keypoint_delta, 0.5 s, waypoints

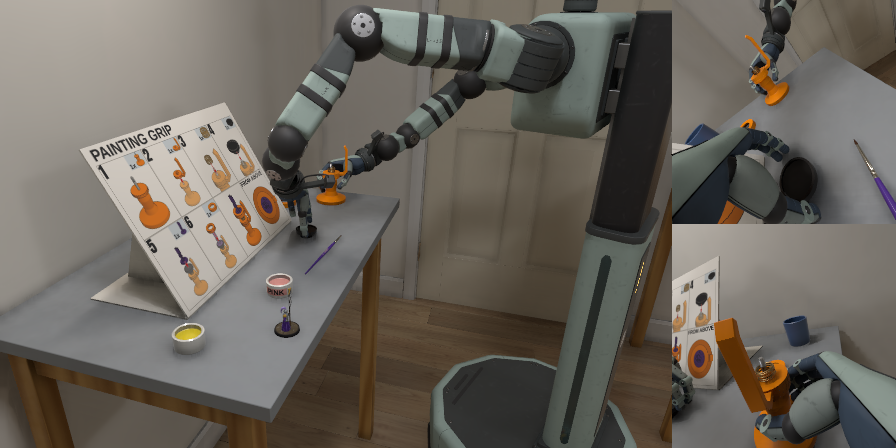R -12 415 1216, -32 43 -84, -93 0 36, 36, tips 13 15 105, 18 64 106, 3 63 105, -10 64 102. L -65 434 998, 15 99 0, 2 0 -100, 62, tips 13 -2 104, 20 -77 105, 5 -77 105, -9 -34 55. Base. Camera 1258, 0 40 92, 100 0 0

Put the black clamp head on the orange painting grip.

R500500500477500509523500491t500509499i500490500m500493499r500487500 L501505500500500496500499505t500501500i500501500m500500500r500500500 B500500500
